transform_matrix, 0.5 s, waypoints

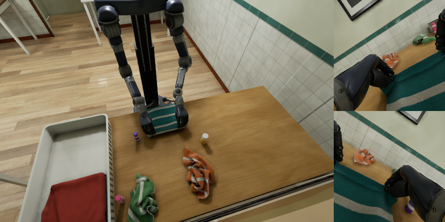R 646 -93 854, 58 17 -79, 81 0 59, 0, tips 16 39 125, 21 53 126, 3 51 125, -12 46 122, -27 49 109. L 646 87 854, 58 -17 -80, -81 0 -59, 0, tips 16 -38 124, 22 -53 126, 4 -50 125, -12 -47 122, -28 -49 109. Base. Camera 1129 -121 1733, -58 15 -80, 26 97 -1
right matrix: -0.103 0.807 0.582 0.646 0.985 0.001 0.173 -0.093 0.139 0.591 -0.795 0.854; gripper: 0.000; thumb: 0.016 0.039 0.125; index: 0.021 0.053 0.126; middle: 0.003 0.051 0.125; ring: -0.012 0.046 0.122; little: -0.027 0.049 0.109
left matrix: -0.105 -0.809 0.579 0.646 -0.985 0.004 -0.172 0.087 0.137 -0.588 -0.797 0.854; gripper: 0.000; thumb: 0.016 -0.038 0.124; index: 0.022 -0.053 0.126; middle: 0.004 -0.050 0.125; ring: -0.012 -0.047 0.122; little: -0.028 -0.049 0.109
base: 0.000 0.000 0.000

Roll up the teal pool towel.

right matrix: -0.097 0.809 0.579 0.646 0.986 -0.002 0.168 -0.094 0.138 0.587 -0.798 0.855; thumb: 0.019 0.071 0.109; index: 0.019 0.033 0.117; middle: 0.005 0.043 0.121; ring: -0.012 0.047 0.122
left matrix: -0.104 -0.809 0.579 0.645 -0.985 0.003 -0.172 0.089 0.137 -0.588 -0.797 0.854; thumb: 0.019 -0.068 0.110; index: 0.019 -0.033 0.117; middle: 0.005 -0.042 0.121; ring: -0.012 -0.048 0.122; little: -0.028 -0.050 0.109
base: 0.082 0.000 0.004
